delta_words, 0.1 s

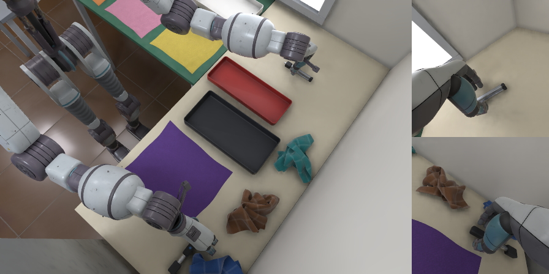R -17 1014 20, -1 100 1, 77 1 -64, 45, tips 22 26 153, 29 91 155, 6 92 154. L 388 1010 683, 0 100 0, -63 0 -77, 47, tips 21 -25 153, 30 -91 154, 6 -94 154. Base. Camera 1047, 0 94 34, 100 0 0

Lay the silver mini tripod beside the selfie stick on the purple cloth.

R down 12 tipaway 0 open 1t500499500i500499500m500500500 L down 12 tipaway 0 close 2t500498500i500500500m500501500
